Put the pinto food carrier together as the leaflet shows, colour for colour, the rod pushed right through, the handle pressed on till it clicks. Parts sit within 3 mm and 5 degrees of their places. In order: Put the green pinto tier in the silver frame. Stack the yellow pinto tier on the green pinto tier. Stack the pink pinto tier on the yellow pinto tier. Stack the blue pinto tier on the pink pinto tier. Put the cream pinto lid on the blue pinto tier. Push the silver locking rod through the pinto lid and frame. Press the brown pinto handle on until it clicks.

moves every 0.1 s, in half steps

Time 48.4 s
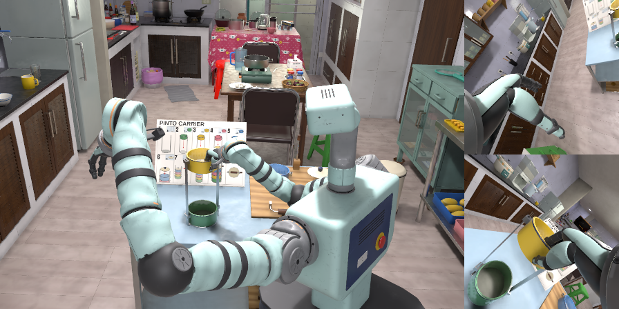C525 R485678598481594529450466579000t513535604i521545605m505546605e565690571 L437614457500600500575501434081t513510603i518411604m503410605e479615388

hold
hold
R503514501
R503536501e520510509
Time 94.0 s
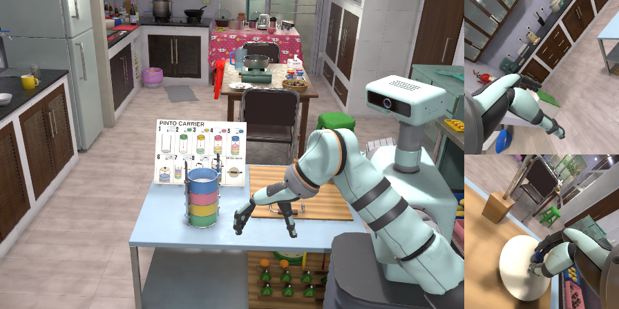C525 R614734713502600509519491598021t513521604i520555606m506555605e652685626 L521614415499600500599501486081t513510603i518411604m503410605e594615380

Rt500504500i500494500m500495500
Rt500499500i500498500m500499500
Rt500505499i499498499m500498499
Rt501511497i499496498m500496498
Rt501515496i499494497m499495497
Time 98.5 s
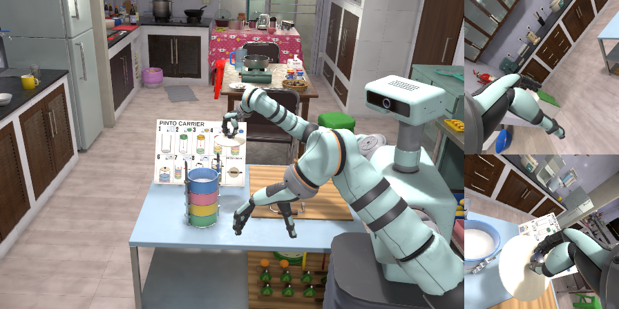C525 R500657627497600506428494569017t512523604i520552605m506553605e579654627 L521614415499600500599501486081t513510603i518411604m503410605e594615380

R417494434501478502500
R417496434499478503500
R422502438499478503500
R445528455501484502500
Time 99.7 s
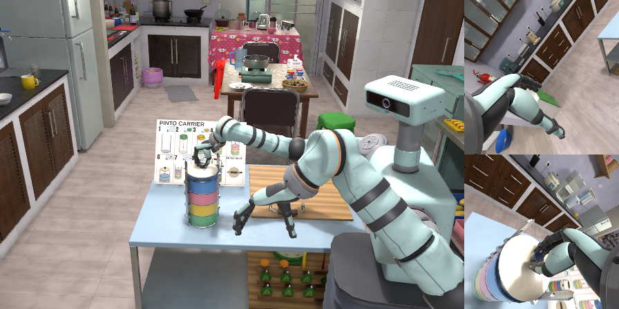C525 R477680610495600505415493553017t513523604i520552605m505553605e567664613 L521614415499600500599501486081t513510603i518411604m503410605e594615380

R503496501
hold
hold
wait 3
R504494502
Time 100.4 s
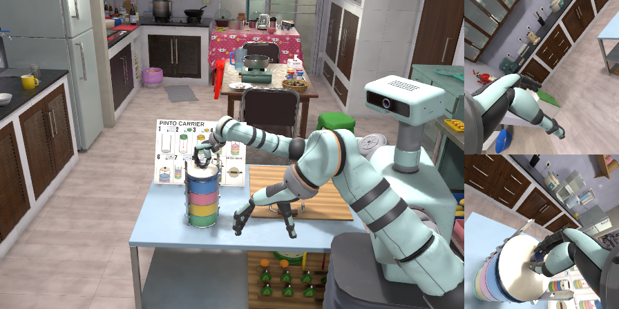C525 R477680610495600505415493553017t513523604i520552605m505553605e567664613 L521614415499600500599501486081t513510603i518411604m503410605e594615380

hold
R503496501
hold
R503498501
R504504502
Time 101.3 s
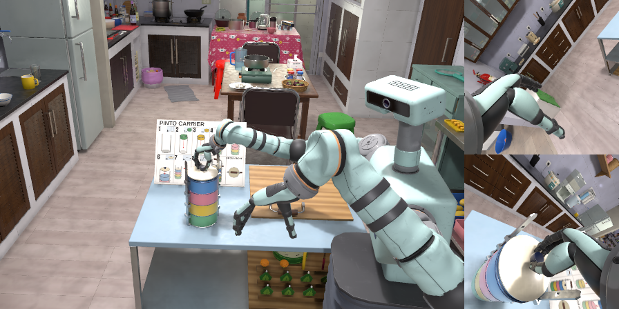C525 R477684611495600504415493553017t513523604i520552605m505553605e568665614 L521614415499600500599501486081t513510603i518411604m503410605e594615380

R503512501t501510498i499495499m500495498
Rt500503499i500498499m500498499
R503500501t500499500i500501500m500501500
Rt500499500m500502500
R503498501t500499500i500502500m500502500
Rt500498500i500503500m500502500
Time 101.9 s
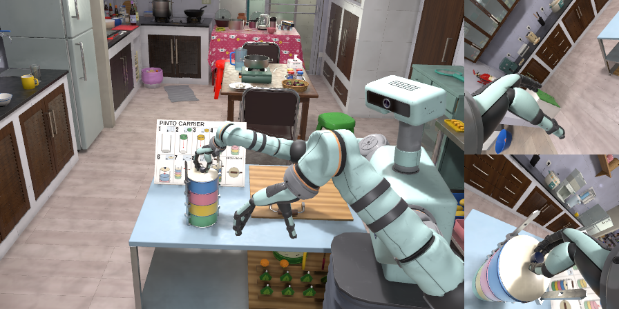C525 R477686611495600504415493553020t513521604i521554605m505555605e569666614 L521614415499600500599501486081t513510603i518411604m503410605e594615380

Rt500494500i500508500m500506500
Rt500493500i500509500m500508500
Rt500495500
Rt500498500
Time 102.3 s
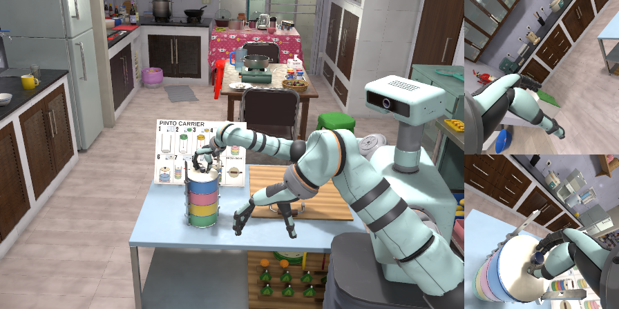C525 R477686611495600504415493553034t513515604i521562605m505562605e569666614 L521614415499600500599501486081t513510603i518411604m503410605e594615380

Ri499501500
hold
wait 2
R503460501 L501540513507502503500
R503424501 L499584527512502504500
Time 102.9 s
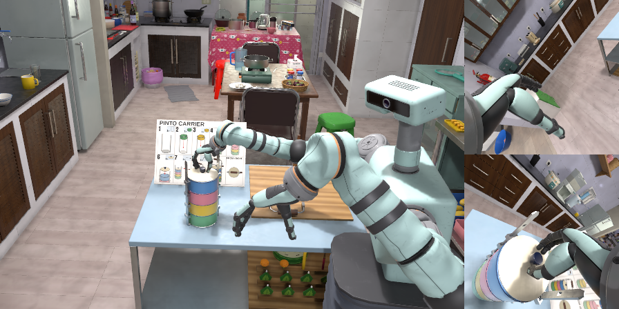C525 R477683611495600504415493553036t513515604i520563605m505563605e568665614 L521618416499600502599502485081t513510603i518411604m503410605e594618379

R506410501 L497600528515502505500
R511412510500502500500 L497600528518502505500
R534434535499510498500 L498598530518502505500
R558460560499518498500t500503500i500497500m500497500 L499598532515504505500
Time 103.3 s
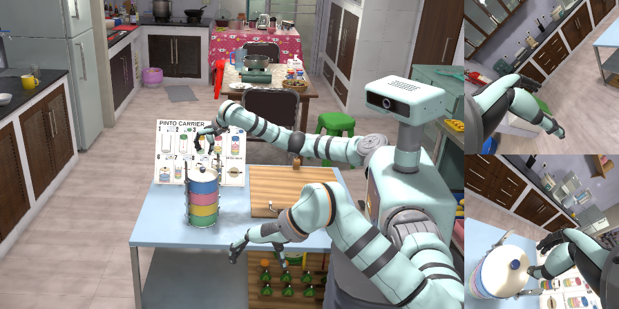C525 R480666614495600504417494556036t513515604i520563605m505563605e567657615 L519640422495599513599507485081t513510603i518411604m503410605e597633374

R570476576498522501500t500504500i500498500m500498500 L498598534515504505500
R576486582497524499500t500502500m500498500 L498598534518502505500
R575494580499524498500t500504500i500498500m500498500 L497598533518502505500
R574496578499524498500t500501500i500499500m500499500 L495600529516502506500
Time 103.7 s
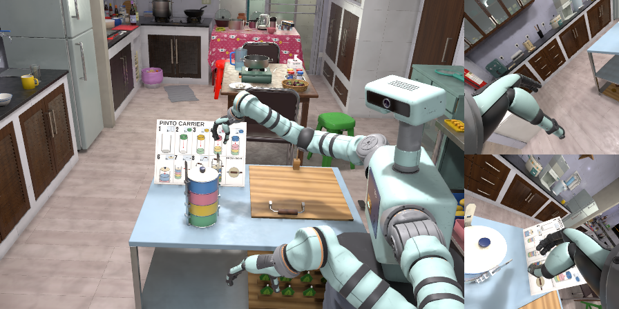C525 R496662631495600504428494569030t513518604i520561605m505561605e578658625 L518662430492596525598512484081t513510603i518411604m503410605e600647373

R574498578499524498500t500499500 L496600527516502506500
R574502578499524498500t500499500 L496600531516502506500
R576504577499524498500 L495596537518502505500
R577506579499524498500 L494594542518504505500
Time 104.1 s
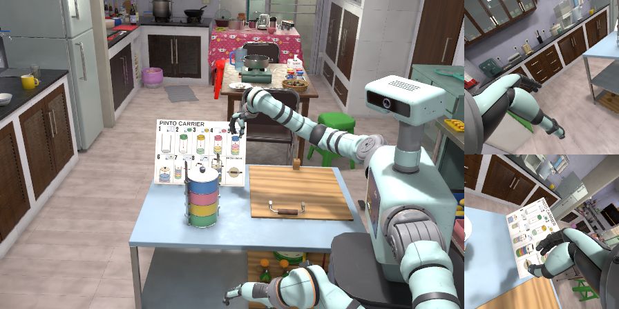C525 R512663648496600503441495581030t513518604i520560605m505560605e592657634 L516685437489592537597518484081t513510603i518411604m503410605e603664375

R575508580499522498500 L492590550519504507500e502604539
R573510576499522498500 L491582560522502508500e502610551
R573510576499524498500 L488572570524502508500e497604559
R573510576499524498500 L486562581524504508500e495594565
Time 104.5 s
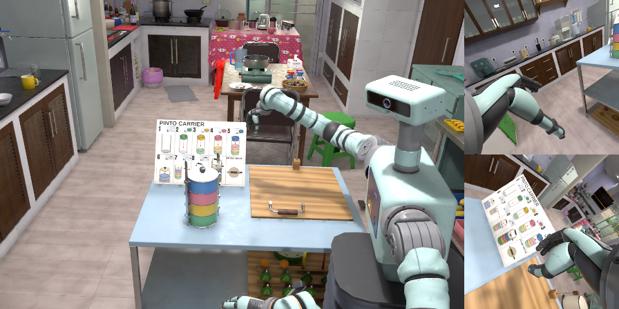C525 R528665665497600503456496590030t513518604i520560605m505560605e606656639 L514703451485584552595526485081t513510603i518411604m503410605e603687385

R573510576499524498500 L484548589527504509500e489586571
R573510576499524498500 L484534594527504509500e487576575
R575512575499522498500 L484524596527504509500
R575510575501522497500 L481512600527504509500
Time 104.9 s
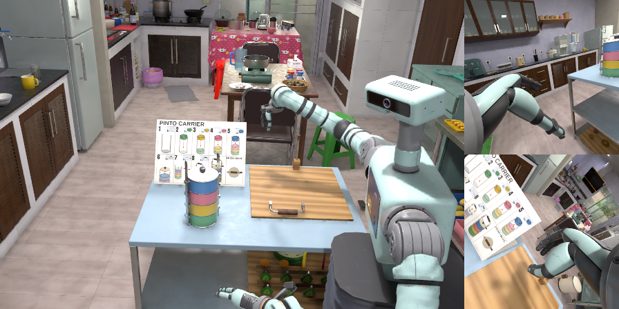C525 R544668682498600501472498596030t513518604i520560605m505560605e618655641 L510711472483571568593535488081t513510603i518411604m503410605e600704401

R574510574501524497500 L481504600526502507500
R572510575499524498500 L481498600526502507500
R572510575500524500500 L481496600525504510500
R574510574502524499500 L483494599525504510500
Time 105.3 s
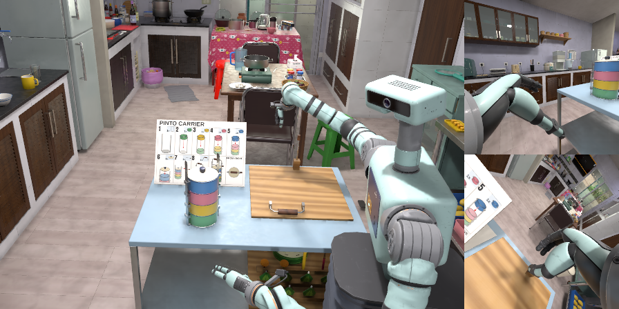C525 R559671699499600501489499599030t513518604i520560605m505560605e624654642 L506711496481555581590542492081t513510603i518411604m503410605e595713418

R574510574501524497500 L483494599526504507500
R573510572499522498500 L480496598526502507500
R573510572500522500500 L480496598526502507500
R569512570502522499500 L481496600526504507500
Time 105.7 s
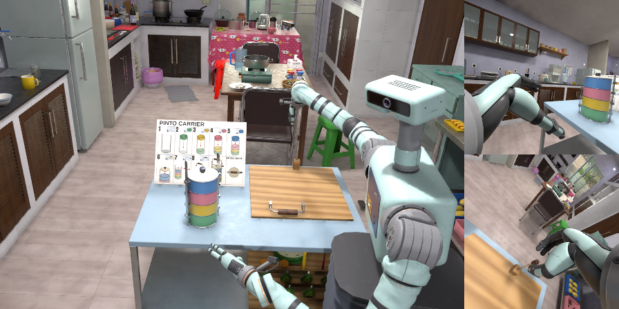C525 R576675715499600499507501600030t513518604i520560605m505560605e625652642 L502710519481537591588548499081t513510603i518411604m503410605e586715433

R560522559501520497500 L480496601526504507500
R548536545502516499500 L479496600524502508500
R528550525 L480498598524502508500
R510554508502502499500 L480498598524502508500
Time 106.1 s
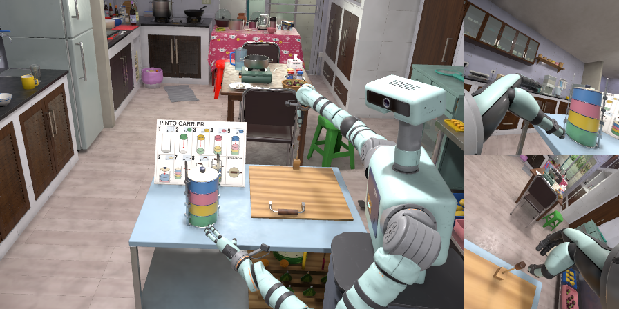C525 R586683726499600499518501598030t513518604i520560605m505560605e623652642 L498708542482517597585553506081t513510603i518411604m503410605e568709443

R503534501 L479496600524502508500
R502510496 L481494593523504506500
L490494554514502503500
hold
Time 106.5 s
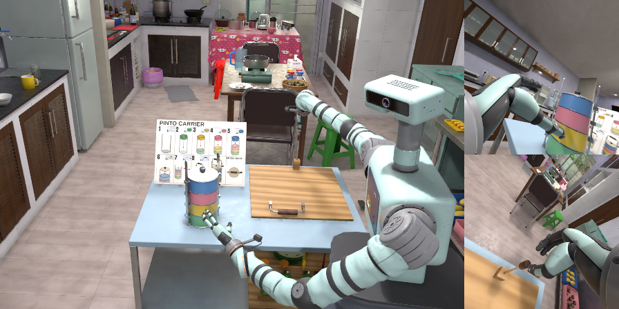C525 R586688727500600499518501598029t513518604i520560605m505560605e623654642 L494708561484500599582556513081t513510603i518411604m503410605e558699464

L501496497
hold
hold
hold
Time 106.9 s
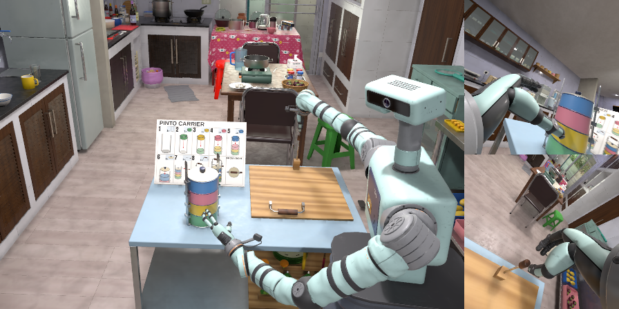C525 R586687726500600500518500598029t513518604i520560605m505560605e623654642 L494707561484500599582555513081t513510603i518411604m503410605e558699464

R501498497 L501496497
R501496494 L502494496
L502494496
hold
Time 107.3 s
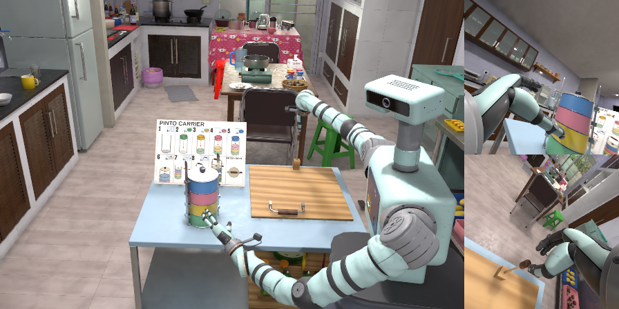C525 R586688726500600500518500598029t513518604i520560605m505560605e623654642 L494707561484501599582555513081t513510603i518411604m503410605e558700464

hold
R502498496
R501508494
R505528492500502500500
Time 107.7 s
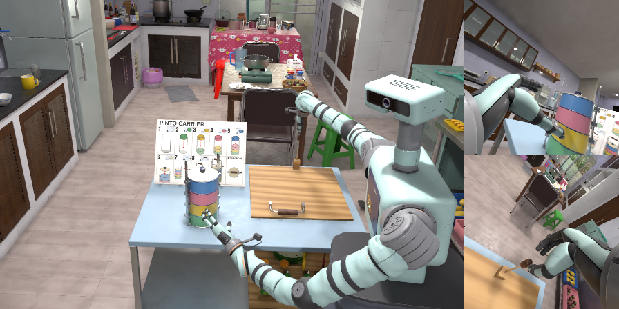C525 R586690726500600500518500598030t513518604i520560605m505560605e624655641 L494707561484501599582555513081t513510603i518411604m503410605e558699464

R505542492
R503546493
R501534494
R501514494
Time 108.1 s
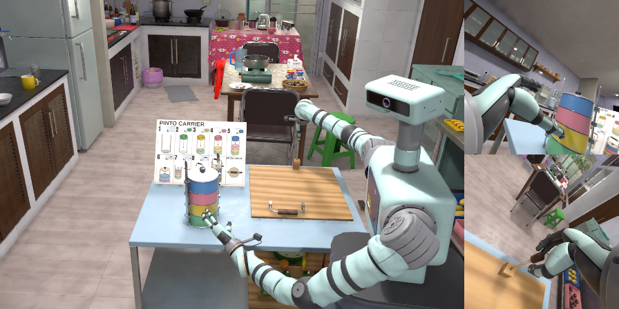C525 R586699725500600499519501598029t513518604i520560605m505560605e624659641 L494707561484501599582555513081t513510603i518411604m503410605e558700464

R502498496
hold
Rt500505500i500495500m500495500
hold
Ri500495500m500495500
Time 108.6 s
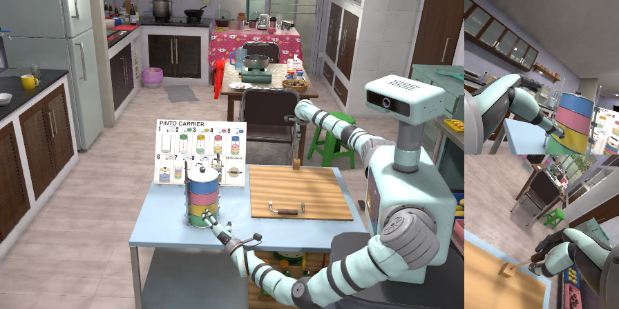C525 R586699725500600499519501598022t513522604i520556605m505556605e624660641 L494707561484501599582555513081t513510603i518411604m503410605e558699464

Rt500504500i500495500m500495500
Rt500504500i500495500m500495500
Ri500495500m500495500
Rt500504500i500495500m500495500
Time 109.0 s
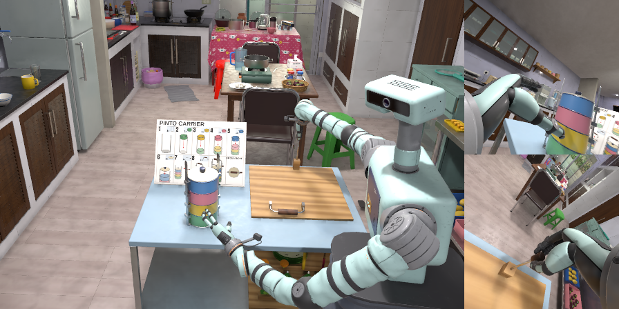C525 R586699725500600499519501598013t513526604i520551606m505551605e624660641 L494707561484501599582555513081t513510603i518411604m503410605e558699464

Rt500504500i500495500m500495500
Rt500499500i500497500m500497500
Rt500504499i500498499m500499499
Rt501509497i499497498m500497498
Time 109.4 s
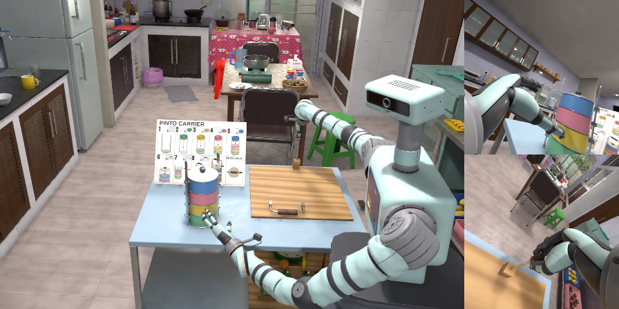C525 R586699725500600499519501598011t513525605i520549606m505549606e624660641 L494707561484501599582555513081t513510603i518411604m503410605e558699464

Rt501512496i499497498
R502490496i499495499m500496498
R502476496m499495498
R502460496t500509498i499494498
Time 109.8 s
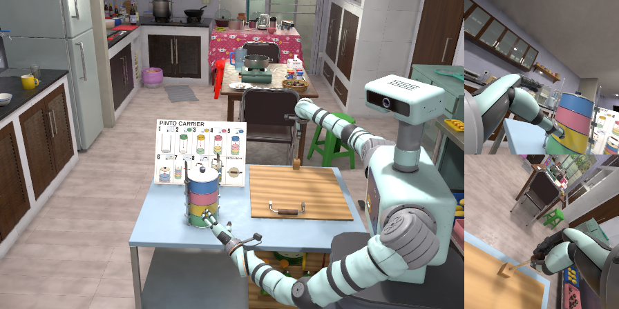C525 R586696725500600499519500598009t513527604i520549606m505549605e625659641 L494707561484501599582555513081t513510603i518411604m503410605e558700464

R502446496
R502438496
R502434496
R504450495
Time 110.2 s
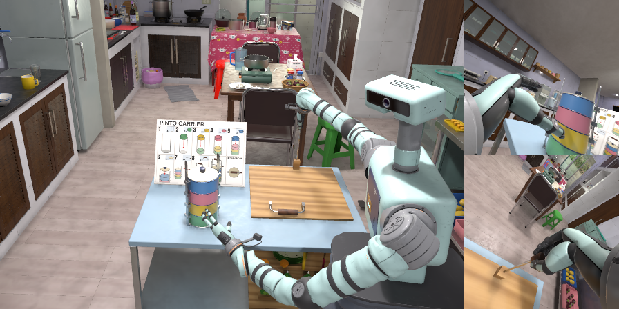C525 R586683725500600500519500598009t513527605i520548605m505548605e624654642 L494707561484501599582555513081t513510603i518411604m503410605e558699464

R504474495
R502492496
hold
hold
hold
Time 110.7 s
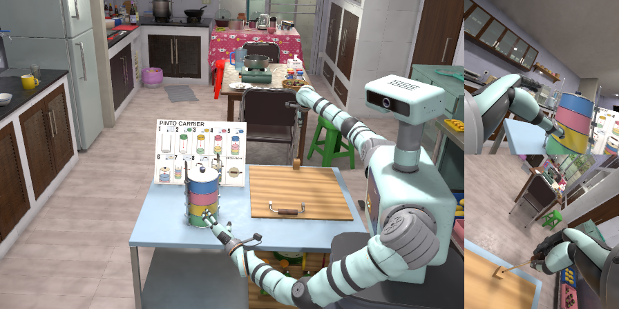C525 R586682725500600499519501598009t513527605i520548605m505548605e624652642 L494707561484501599582555513081t513510603i518411604m503410605e558699464

hold
R504494495
hold
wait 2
R496494483498500508500
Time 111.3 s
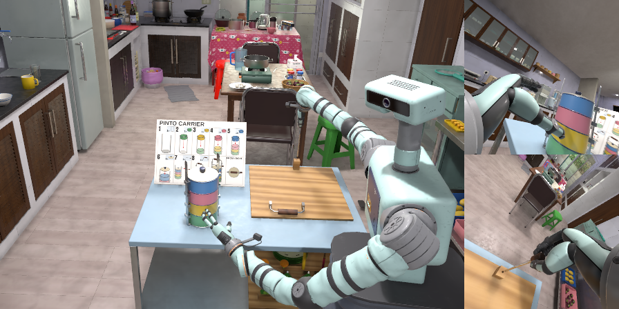C525 R586682725500600499519501598009t513527605i520548605m505548605e624652642 L494707561484501599582555513081t513510603i518411604m503410605e558699464

R488496470495498515500
R480498458490496521500
R474498448485496529500
R470496443485496531500
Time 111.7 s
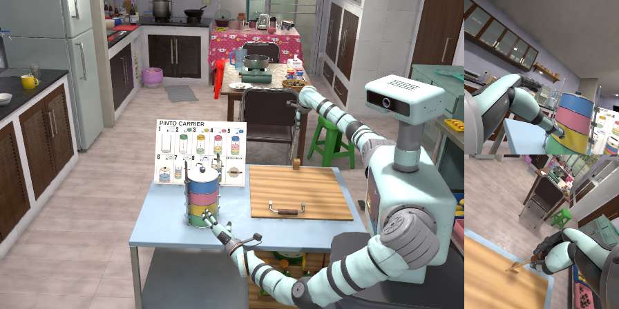C525 R581682717485599493516510598009t513527605i520548605m505548605e630657641 L494707561484501599582555513081t513510603i518411604m503410605e558699464

R470496443485496531500e524528494
R470498443483496532500e522528493
R470500443483496532500
R470498443483496532500
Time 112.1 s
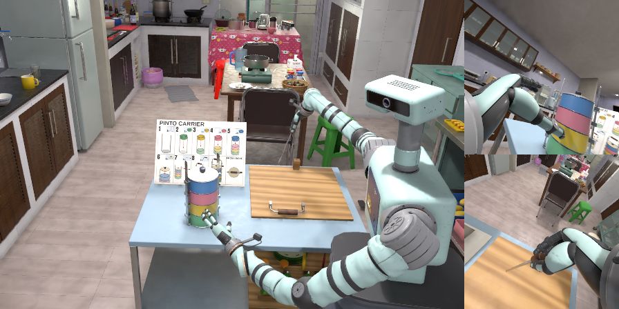C525 R573682705463591481509524597009t513527605i520548605m505548605e636664639 L494707561484501599582555513081t513510603i518411604m503410605e558699464

R469498444483496532500
R469500444483496532500
R469500444483496532500
R469500444483494532500
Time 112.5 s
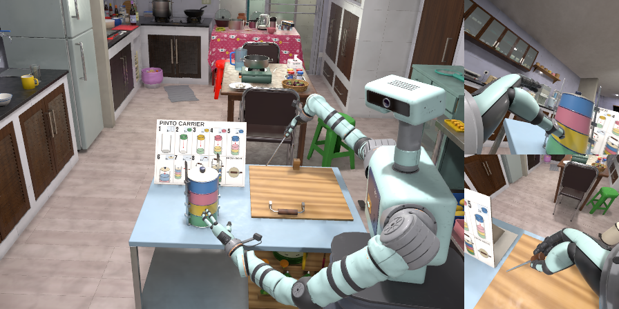C525 R565683693443577470500536593009t513527605i520548605m505548605e639672636 L494707561484501599582555513081t513510603i518411604m503410605e558699464

R468500442483494532500
R468500442485496531500
R469500444485496531500
R469502444483494532500e490554470
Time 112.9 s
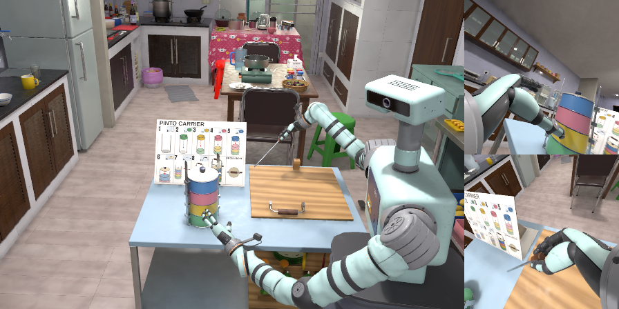C525 R558683681429558461487545589009t513527605i520548605m505548605e640682631 L494707561484501599582555513081t513510603i518411604m503410605e558699464

R468502442483494532500e486556467
R466500443485496531500e483554463
R469500444485496531500
R468502442483496532500
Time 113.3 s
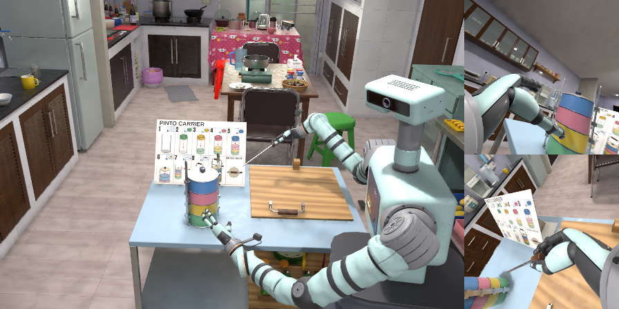C525 R550683668419534453473550582009t513527605i520548605m505548605e637694623 L494707561484501599582555513081t513510603i518411604m503410605e558699464

R468502442485496531500
R466502443485494531500
R466500443486494533500e465550446
R466502443485496531500e462548441
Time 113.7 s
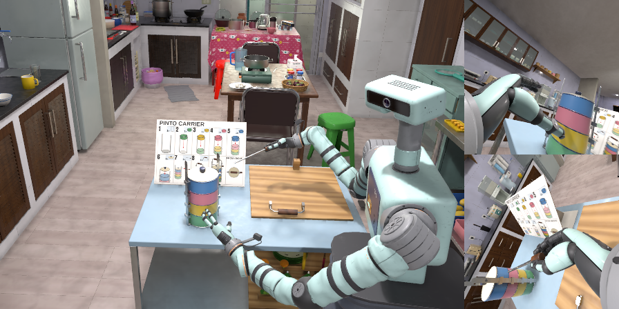C525 R542683656415508447458551575009t513527605i520548605m505548605e632705612 L494707561484501599582555513081t513510603i518411604m503410605e558699464

R464502445485496529500e463540443
R462498453491498520500
R466496465
R478496481499498503500
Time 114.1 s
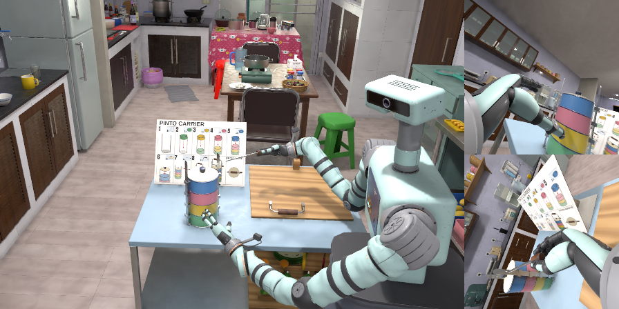C525 R533683646416493446450549571009t513527605i520548605m505548605e625711603 L494707561484501599582555513081t513510603i518411604m503410605e558699464

hold
hold
R503496498
hold
hold
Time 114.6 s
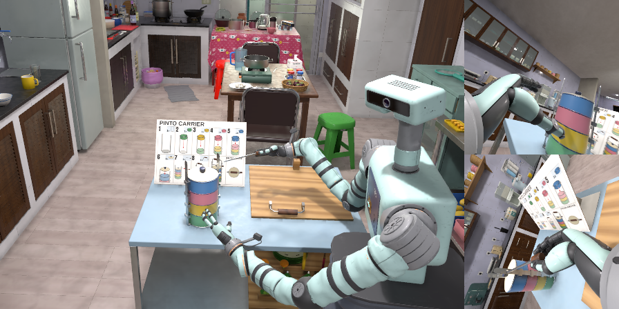C525 R532684646417492445449549571009t513527605i520548605m505548605e624711603 L494707561484501599582555513081t513510603i518411604m503410605e558699464

Rt501511497
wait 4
R502496499
hold
hold
hold
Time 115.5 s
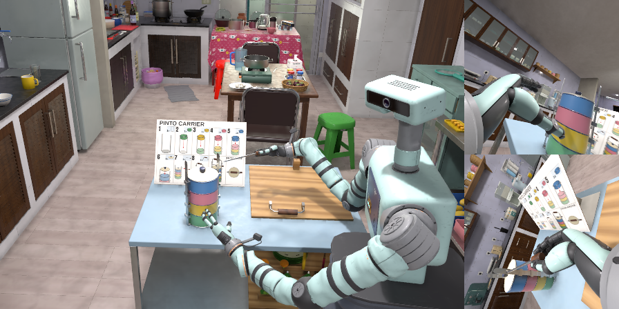C525 R532684646417492445449549571009t513527605i520548605m505548605e624711603 L494707561484501599582555513081t513510603i518411604m503410605e558699464

R491496494499504498500
R482494490501504497500
R487494491501502497500
hold
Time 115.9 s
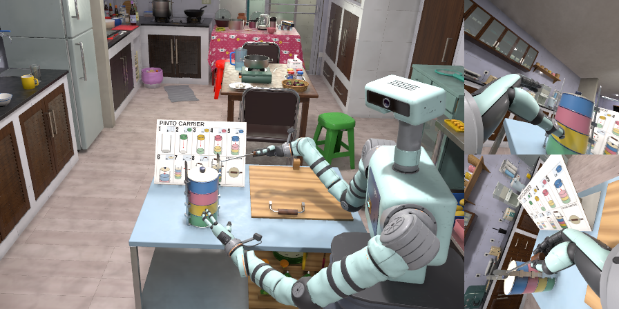C525 R529683645415494447451550572009t513527605i520548605m505548605e623711603 L494707561484501599582555513081t513510603i518411604m503410605e558699464

hold
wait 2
R501496497
hold
hold
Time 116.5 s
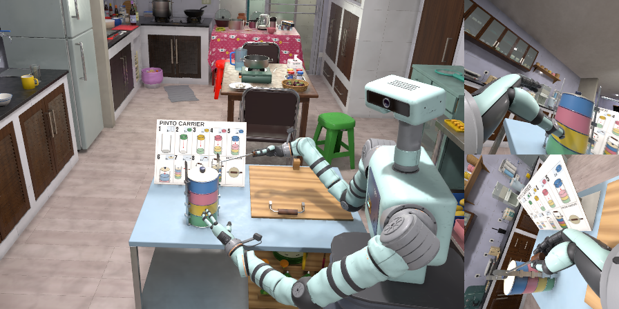C525 R529684645415494447451550572009t513527605i520548605m505548605e623711603 L494707561484501599582555513081t513510603i518411604m503410605e558699464

hold
R496496493
R491496489503500501500
R490494488
R491494489
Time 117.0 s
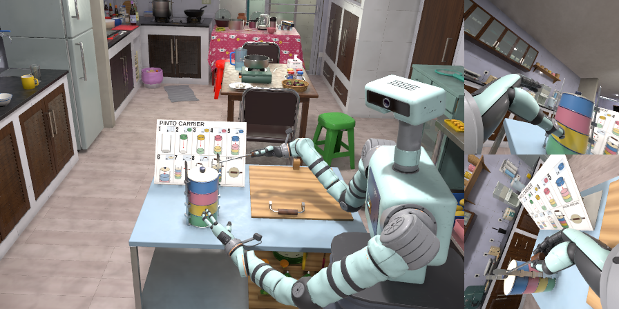C525 R527683644415494447451549572009t513527605i520548605m505548605e621711602 L494707561484501599582555513081t513510603i518411604m503410605e558699464

R496496493
hold
hold
hold
hold
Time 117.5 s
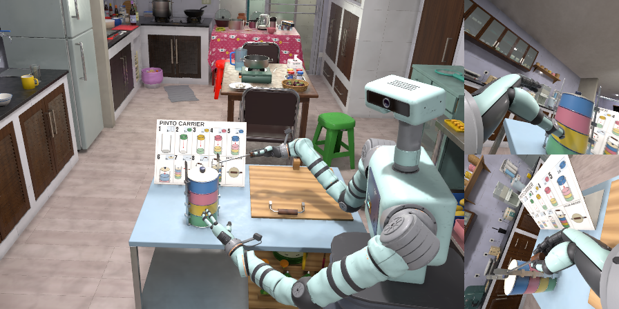C525 R527683643415494447451549572009t513527605i520548605m505548605e621711602 L494707561484501599582555513081t513510603i518411604m503410605e558699464

R483496485499500498500
R464496473e466504488
R451496465e456504481
R443496460e454502480
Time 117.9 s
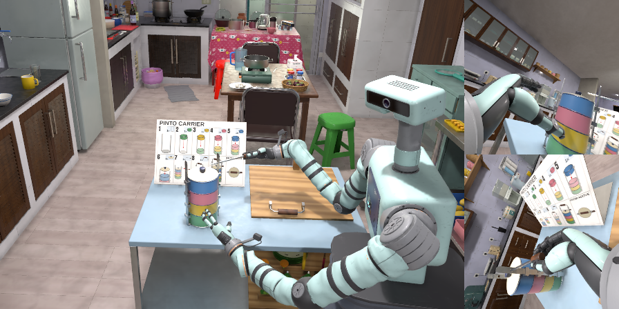C525 R520684639415494447452550572009t513527605i520548605m505548605e615712600 L494707561483501599582555513081t513510603i518411604m503410605e558700464

R443494460e454500480
R445496459
R447496463
R452496467
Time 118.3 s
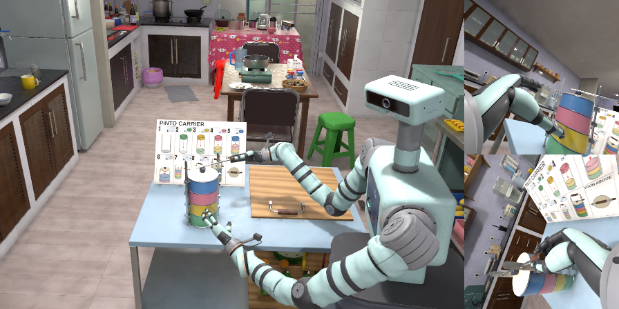C525 R505684630416494447452550572009t513527605i520548605m505548605e606712596 L494707561483501599582555513081t513510603i518411604m503410605e558700464

R463496472
R474496479
R487494487
hold
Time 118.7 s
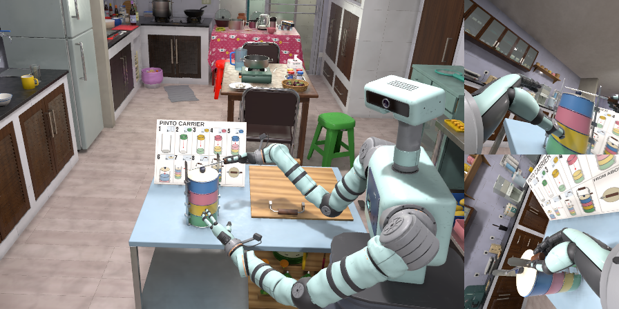C525 R500683626415495447452550572009t513527605i520548605m505548605e601711593 L494707561484501599582555513081t513510603i518411604m503410605e558700464

hold
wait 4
R502496496
R501496494
R496496493
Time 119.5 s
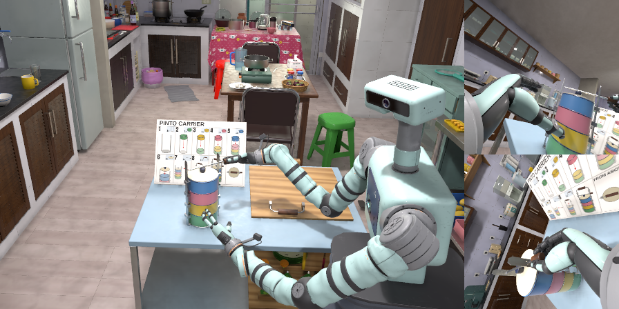C525 R500683626415495447452550572009t513527605i520548605m505548605e601711593 L494707561484501599582555513081t513510603i518411604m503410605e558700464

R492494491
R491496489
R492496491
hold
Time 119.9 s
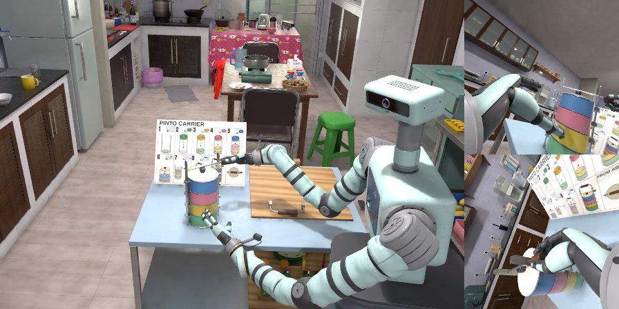C525 R498683624415494447452550572009t513527605i520548605m505548605e599711592 L494707561484501599582555513081t513510603i518411604m503410605e558700464

hold
R502496496
hold
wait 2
R497496495502500499500
